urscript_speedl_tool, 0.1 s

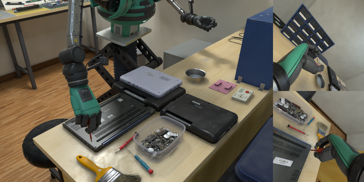R -161 484 604, -22 97 10, 59 22 -78, 9, tips 17 33 124, 25 59 126, 6 56 125, -10 44 56, -22 42 51. L 365 377 1313, -19 2 -98, -98 3 20, 42, tips 15 -18 124, 23 -75 126, 6 -75 125, -10 -40 66, -21 -39 60. Base. Camera 584, -1 51 86, 100 2 0

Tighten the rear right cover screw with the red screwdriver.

speedl(in_tool([0.006, 0.050, -0.006, 0.00, 0.00, 0.00]), a=5) # right
rq_move(253) # right
set_thumb([0.000, 0.000, 0.000]) # right
set_index([0.000, 0.000, 0.000]) # right
set_middle([0.000, 0.000, 0.000]) # right
set_ring([0.000, 0.000, 0.000]) # right
set_little([0.000, 0.000, 0.000]) # right
speedl(in_tool([0.000, 0.000, 0.000, 0.00, 0.00, 0.00]), a=5) # left
rq_move(143) # left
set_thumb([0.000, 0.000, 0.000]) # left
set_index([0.000, 0.000, 0.000]) # left
set_middle([0.000, 0.000, 0.000]) # left
set_ring([0.000, 0.000, 0.000]) # left
set_little([0.000, 0.000, 0.000]) # left
set_base([0.000, 0.000, 0.00])
